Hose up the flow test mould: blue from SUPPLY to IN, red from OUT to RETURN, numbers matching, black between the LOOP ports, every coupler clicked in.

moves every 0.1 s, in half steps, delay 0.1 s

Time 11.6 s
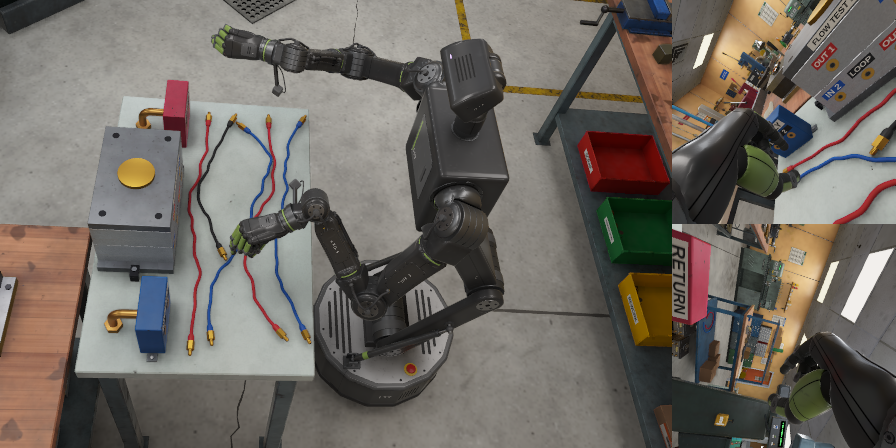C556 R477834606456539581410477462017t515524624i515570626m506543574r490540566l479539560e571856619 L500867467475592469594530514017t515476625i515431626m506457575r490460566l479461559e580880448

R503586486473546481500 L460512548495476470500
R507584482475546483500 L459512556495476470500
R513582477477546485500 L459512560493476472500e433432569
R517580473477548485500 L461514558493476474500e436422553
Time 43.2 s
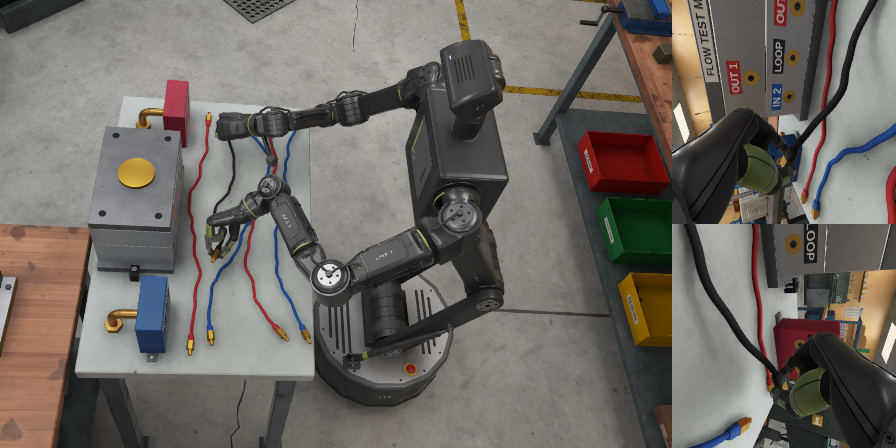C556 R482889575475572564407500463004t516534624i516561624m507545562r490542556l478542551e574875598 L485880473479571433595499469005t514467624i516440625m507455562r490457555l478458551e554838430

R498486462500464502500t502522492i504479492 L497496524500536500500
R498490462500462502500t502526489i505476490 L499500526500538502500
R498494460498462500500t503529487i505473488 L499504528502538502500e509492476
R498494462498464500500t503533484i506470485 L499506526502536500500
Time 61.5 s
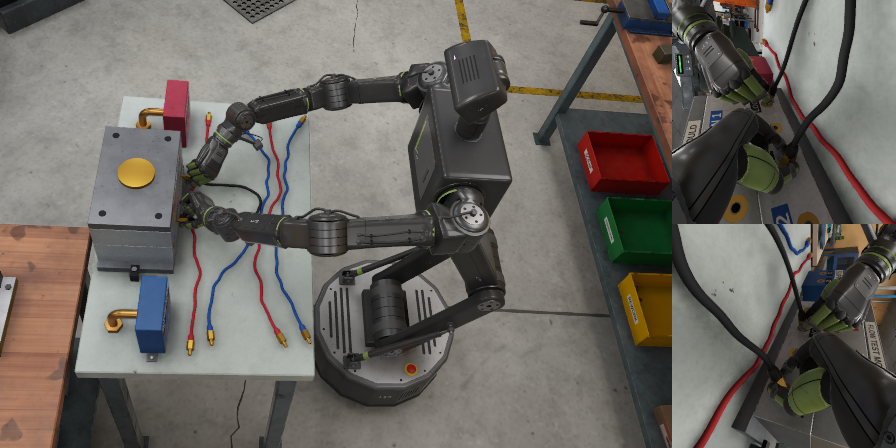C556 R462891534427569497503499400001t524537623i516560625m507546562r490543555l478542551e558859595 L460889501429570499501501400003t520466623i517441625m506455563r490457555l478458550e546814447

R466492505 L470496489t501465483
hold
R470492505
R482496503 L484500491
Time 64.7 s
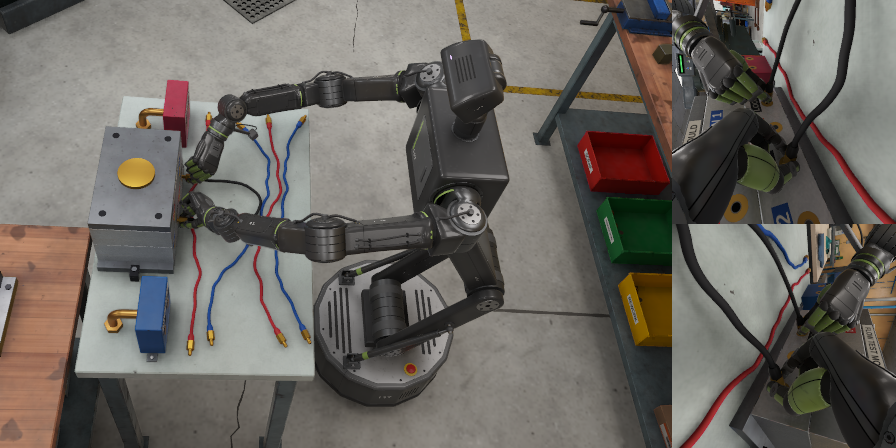C556 R462890534434574490514499401001t524537623i516561625m507546562r490543555l478542551e555855594 L460890500428570499502501400002t520465624i516441625m506455563r490457555l478458550e547813444

R490496502
R490494502
hold
hold
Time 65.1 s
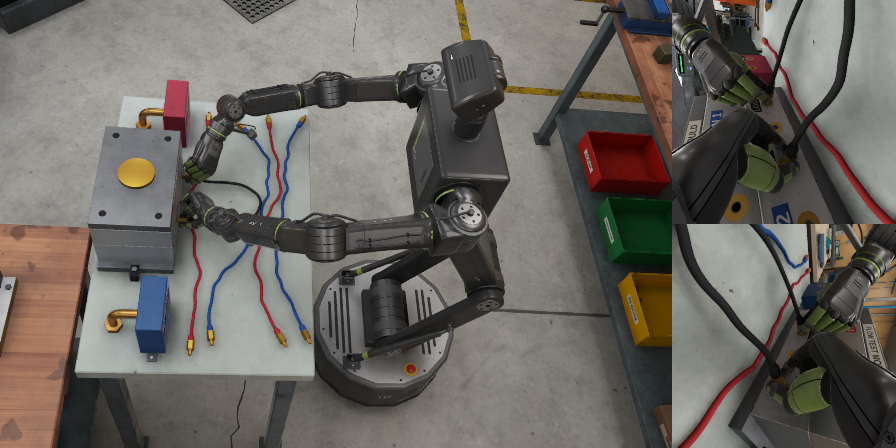C556 R461890534434574490514499401000t525538623i516561625m507546562r490543555l478542551e555855594 L460890500428570499502501400002t520465624i516441625m506455563r490457555l478458550e547814444

hold
hold
R498498502500496502500
R502496504500492502500
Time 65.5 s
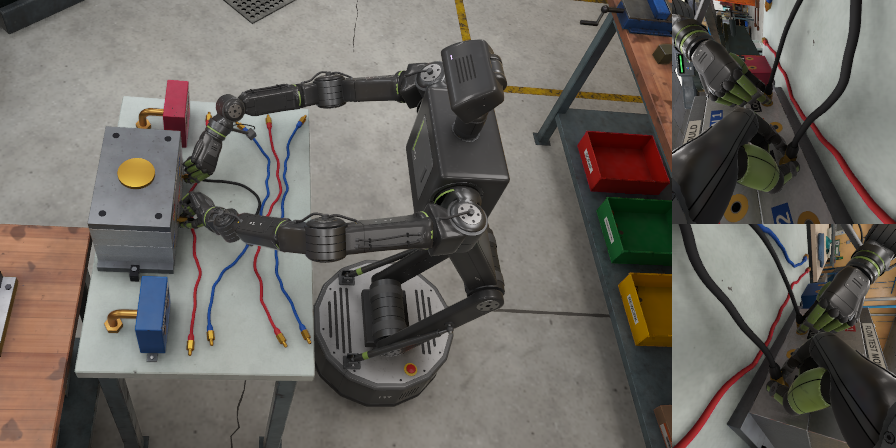C556 R461890534434574489515499401000t525538623i516561625m507546562r490543555l478542551e554855593 L460890500428570499502501400002t520465624i516441625m506455563r490457555l478458550e547814444

R502496504500490502500
R502498504500490504500
R498498502
R496496502
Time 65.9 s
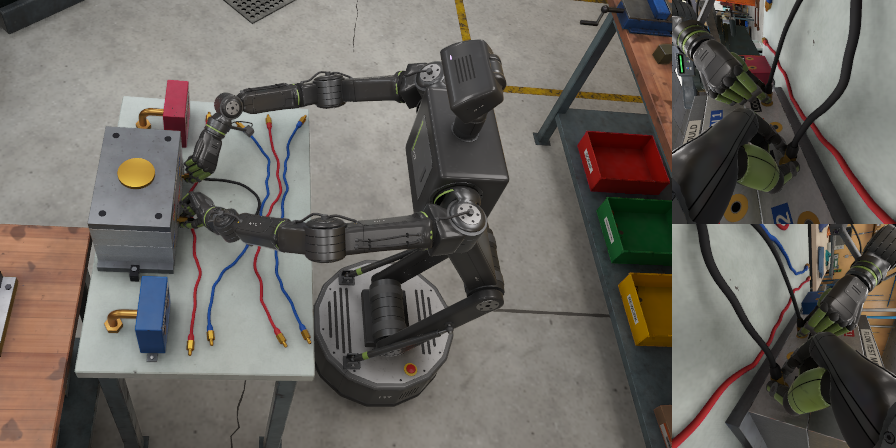C556 R461890535433573484522499402000t525538623i516561625m507546562r490543555l478542551e554855593 L460890500428570499502501400002t520465624i516441625m506455563r490457555l478458550e547813444

R494496500
R492496500
R490496502
R490496502
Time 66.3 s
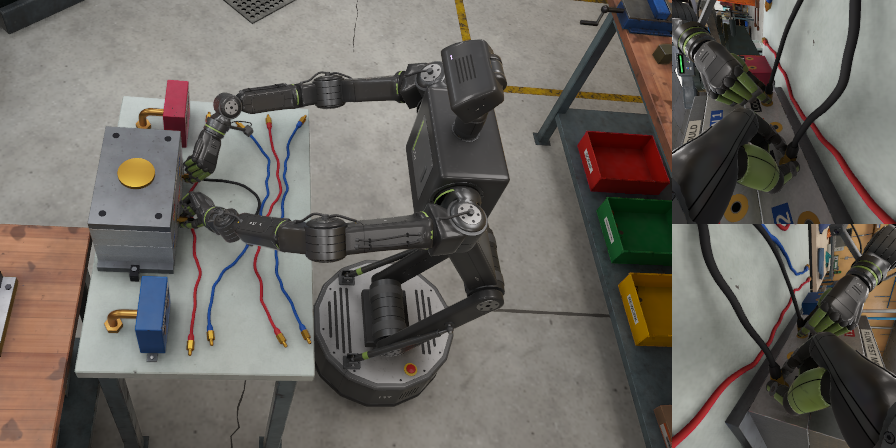C556 R460890535434573484522499402000t525538623i516561625m507546562r490543555l478542551e554854592 L460890500428570499502501400002t520465624i516441625m506455563r490457555l478458550e547814444

Lt503465482
hold
hold
R498496500t496516494i503481493 L498500496t501481493i503518493
R504496500t499500500i500499500 L502498498t499500500i500501500
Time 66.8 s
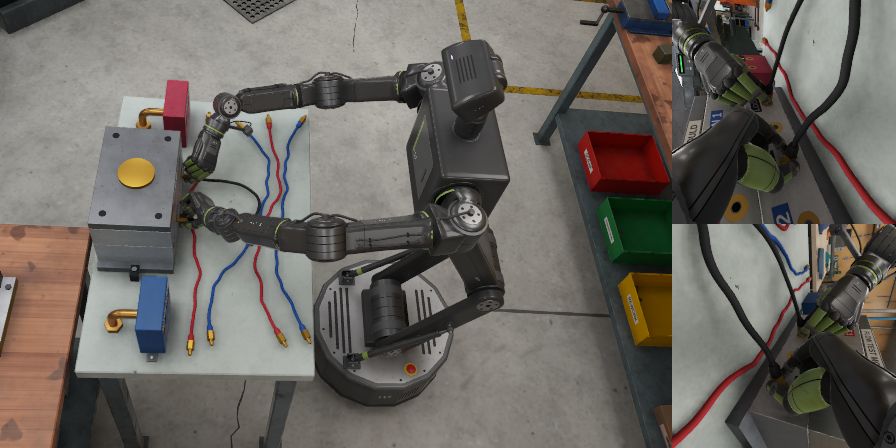C556 R460890535434573484522499402001t525538623i515561625m507546562r490543555l478542551e554854592 L460890500428570499502501400003t520466624i517441625m506455563r490457555l478458550e547814444

R506496500t500498500i500502500 L504498498t500502500i500498500
R510498500500502500500t500497500i500504500 L510500498t500504500i499496500
R520500499500510502500t499497500 L520500497t500504500
R530502497500518504500i500502500 L528500499500498500500i500498500
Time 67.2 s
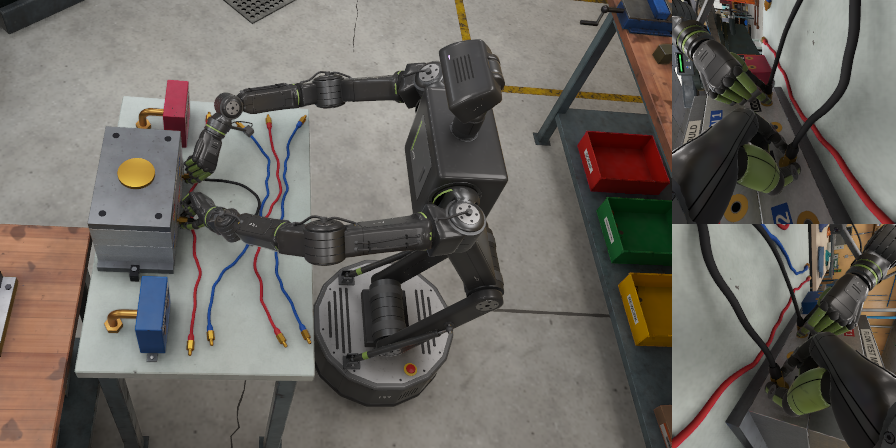C556 R462890535433573487518499402006t525534623i515565625m507546562r490543555l478542551e556856595 L462890500428570498503500400009t520470624i516437625m506455563r490457555l478458550e547814441

R530500495500520504500t499496500i500500499m500500501r500499501 L528498501
R522500495500520504500t496495501i500499500m500499505r500498504l501498503 L522498499500498498500t499502500m500501502r500501502l500501501
R512500497500514504500t493495501i500500501m500499506r500499503l501497504 L512500499t497502500i499499500m500502506r500501504l500501503
Rt493497501i500501501r500499506l500499503 Li499498500m500502507r500502507l501502506
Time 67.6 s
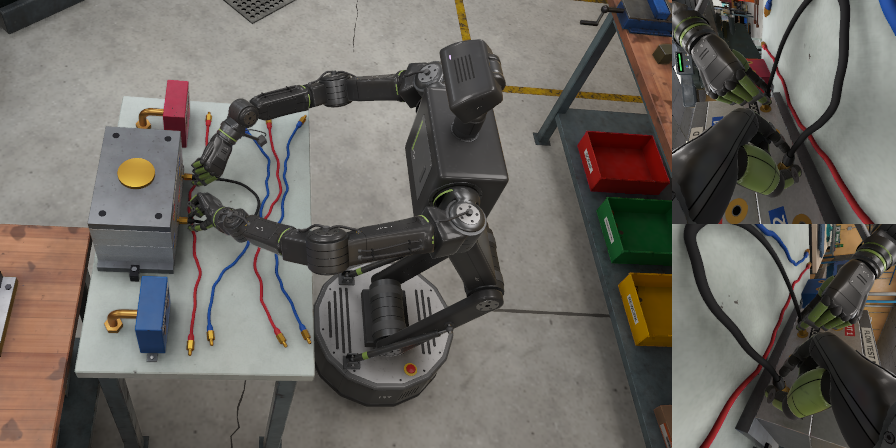C556 R466891535429571496505499400011t521529624i515566625m507545566r490541559l479540553e561860600 L466890500429570497504500400011t519472624i516436625m506456565r490458557l478459552e548814437

Rt495498500m499497505r500499504l500499502 Lt497501500m500501506r500501504l501501504
Rt496504500i500494500m499499507r500499506l500499505 Lt498496500i500503500m500500506r500502507l501502506
Ri500494500
Ri500494500 Li500504500
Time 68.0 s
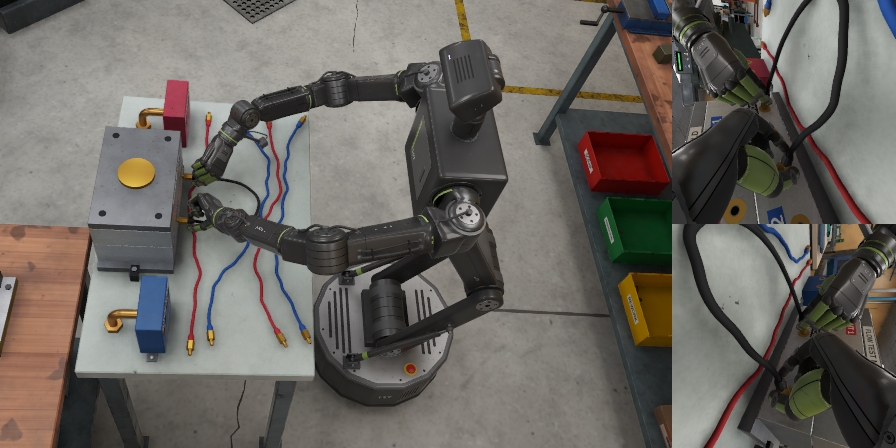C556 R466891535429571496504499400006t515531624i515562626m506543574r490540565l478539558e561860600 L466890500429570497504500400008t516470624i516436625m507457573r490460565l479461559e548814437

Rt500503501i501494500r500500501 Lt499497500i500504500
Rt500503500i500498499 Li500504500
Rt500505498i501492497 Lt499497500i500504500
Rt502520492i504478491m500500497r500500498l501501498 Lt500501500i500501500
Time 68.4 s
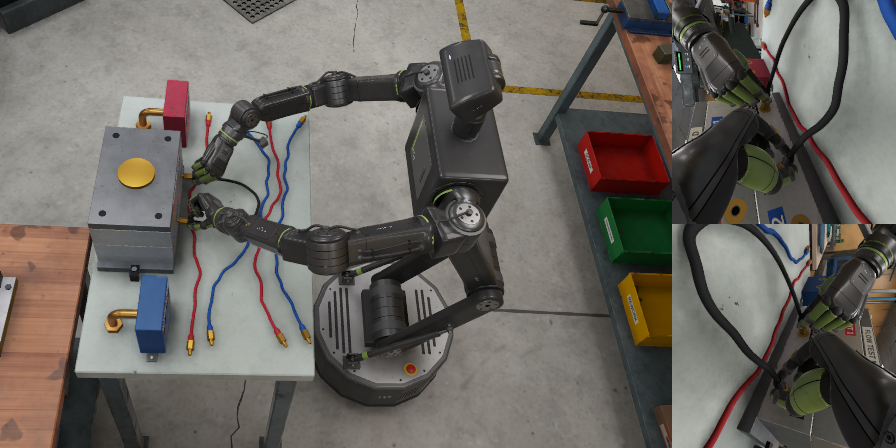C556 R466891535429571496504499400004t515533624i516560626m506544575r490540566l478539559e561860600 L466890500429570497504500400005t515468624i516439626m507457574r490460566l479461560e548814437

Rt504532485i507467483r500500497 Lt501487496i502514495m500500499r500499498l500499499
Rt505536482i506464479m500500497r500500497l501501497 Lt503473489i505527487m500500497r500500497l501500498
R504498498i505464479m500500497r500500497 Lt505464482i507534480r500500497l501500497
Rm500500497r500500497l500500498 Li507533481m500500497r500500497l501500497
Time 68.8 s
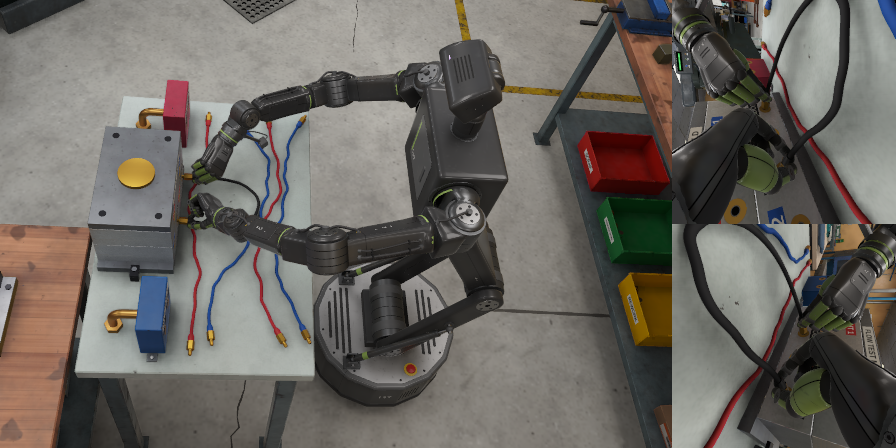C556 R466891535429571496504499400001t514534624i516558625m506544571r490540562l479540556e561860600 L466890500429570497504500400001t515466624i516442625m507457572r490460564l479461557e548814437

Rt506535482m500500497r500500497l500500498 Lt505465482i507533481m500500497r500500497
Rm500500497r500500497l500500498 Lm500500497r500500497l500500498
Lm500500497r500500497l500500498
Rm500500497r500501497l500501498
L502496500i507534481m500500497r500499497l500499498
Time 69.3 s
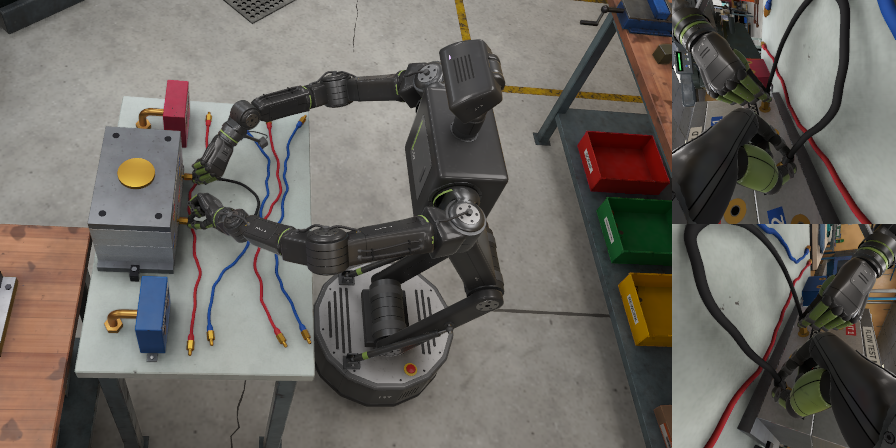C556 R466891535429571496505499400001t514535623i516558625m506544566r490540558l479540553e561860600 L466890500429570497504500400001t515465623i516442625m507456567r490460560l479461554e548814437

R496496500500500502500m500500497l500501498 L496496498500500502500
R490496500500500504500r499501499 L490496498500500504500m500500497l500499498
R484494501 L486496495500500506500
R480494503500500504500m500501499r500501499 L480496495t504466483m500499498r500499499l500499499
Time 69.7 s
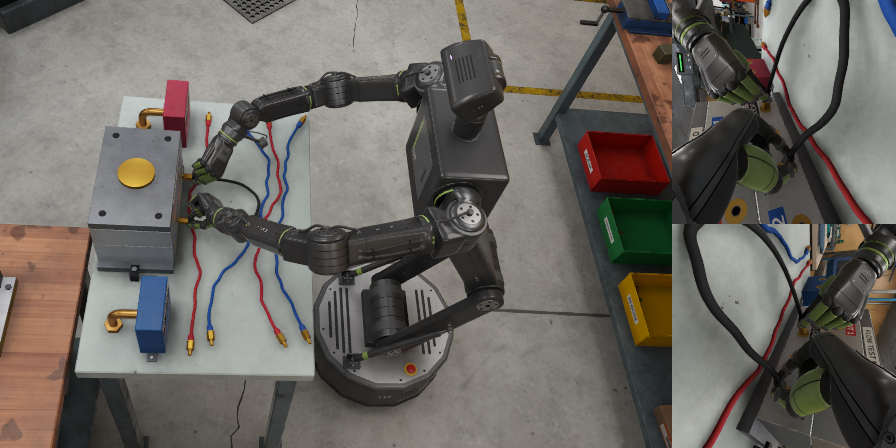C556 R466891534429570496505499400001t516535624i516558625m506544564r490542557l478541551e560860599 L466890500428569498504500400001t516465623i516442625m507456564r490459557l478460552e548815437

R476494503500500506500 L476496493500498504500
R472494505498502508500 L470494491500498506500
R468494507500502508500 L468496489498498508500t502466483r499499499l500499499
R470496507500502506500 L468496491
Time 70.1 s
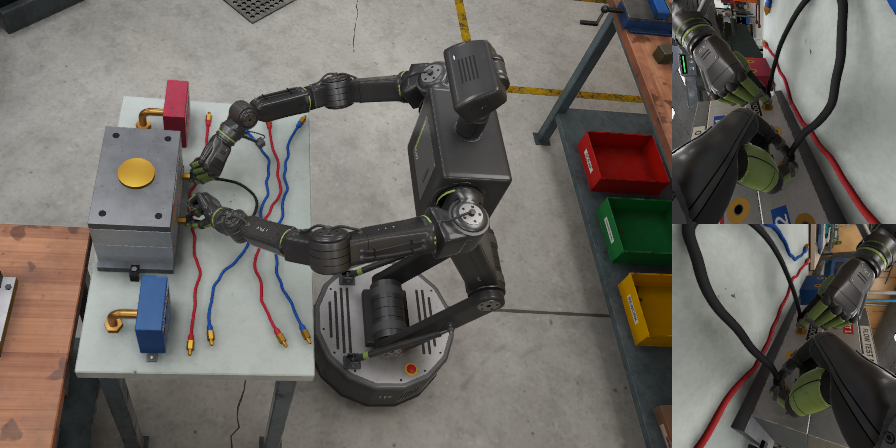C556 R464890534427568495506498400001t518535623i517558625m506545563r490542556l478541551e559860598 L464890500426567498503501400001t518465623i517442625m507455563r490458556l478459551e548817439

R470496507 L468496489
R470496507 L468496489500498504500
hold
R474496505 L472498491
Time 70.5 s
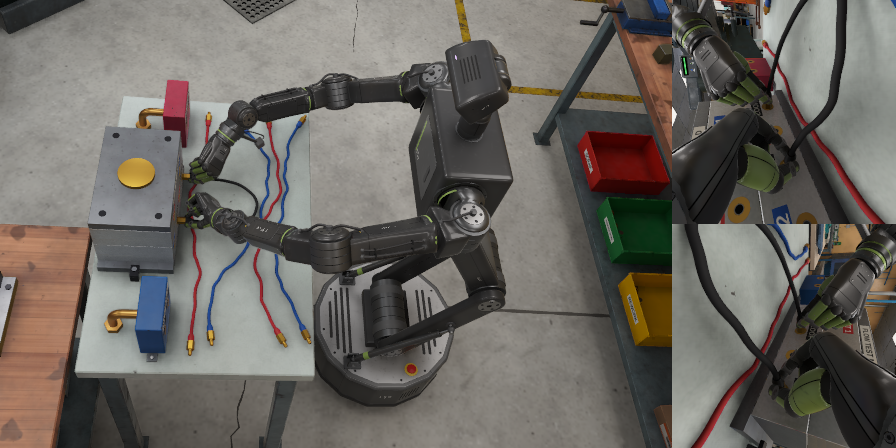C556 R463890534427568495506498400001t520535623i517558625m506545563r490542556l478541551e559859597 L464889500426567499502501400001t519465623i517442625m507455563r490458556l478458551e548817439

R488500503 L486500493
R502502502 L500502496
R504502502 L502502496
hold
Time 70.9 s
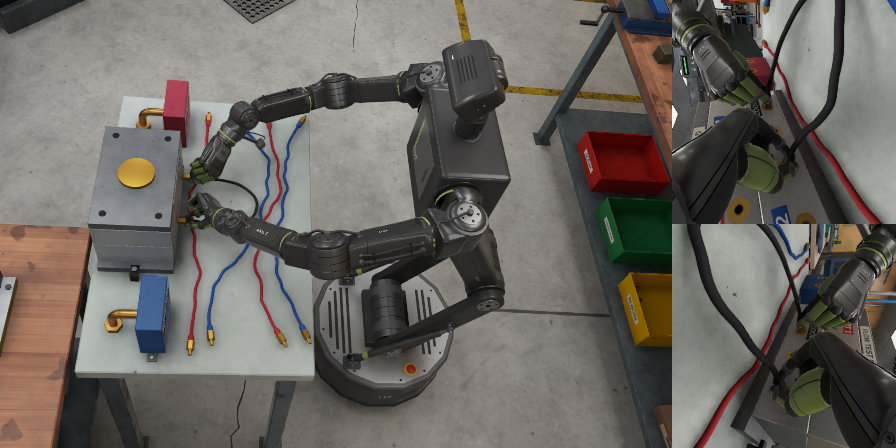C556 R464891534426567495505498400001t518535623i516558625m506545563r490542556l478541551e560861599 L464890500425566498503501400001t518465623i516442625m507455563r490458556l478458550e549818436

L498500496
hold
hold
R502500502 L500500496
